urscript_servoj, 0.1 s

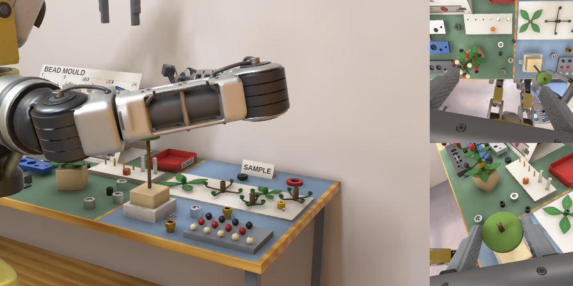R joints 103 44 -104 114 -60 33 -30, 409 9 200, 7 78 -62, 100 -9 0, 54. L joints 145 15 -135 51 144 -107 23, 483 192 442, 0 0 -100, 0 -100 0, 110. Torso joints 351. Base. Camera -400 -930 527, 71 65 -28, 67 -74 0
servoj([1.8051, 0.7603, -1.8146, 1.9941, -1.0444, 0.5817, -0.5202]) # right
rq_move(129) # right
servoj([2.5284, 0.2615, -2.3530, 0.8887, 2.5174, -1.8745, 0.3965]) # left
rq_move(0) # left
set_torso([0.351])
set_base([0.000, 0.000, 0.0000])

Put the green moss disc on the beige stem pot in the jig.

servoj([1.7487, 0.7507, -1.8666, 1.9921, -1.0883, 0.5131, -0.5524]) # right
rq_move(142) # right
servoj([2.5293, 0.2645, -2.3534, 0.8967, 2.5171, -1.8696, 0.3989]) # left
set_torso([0.353])
set_base([0.000, 0.000, 0.0001])
